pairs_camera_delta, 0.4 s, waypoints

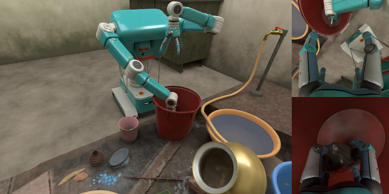R 164 181 1087, 3 78 63, 20 61 -77, 53, tips 0 -24 122, 38 0 125, 0 43 125, -24 0 123. L 153 -287 940, 0 83 56, -90 24 -36, 126, tips 0 73 123, 73 0 123, 0 -73 123, -73 0 123. Camera 798, 0 -83 -55

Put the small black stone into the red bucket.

R: position x=+1 y=+2 z=+6 rotation rx=-0.6 ry=+1.0 rz=+1.6 grip=+12 thumb thumb_x=+0 thumb_y=-9 thumb_z=+0 index index_x=+6 index_y=+0 index_z=-1 middle middle_x=+0 middle_y=+7 middle_z=-1 ring ring_x=-9 ring_y=+0 ring_z=-1 | L: position x=+0 y=+0 z=+0
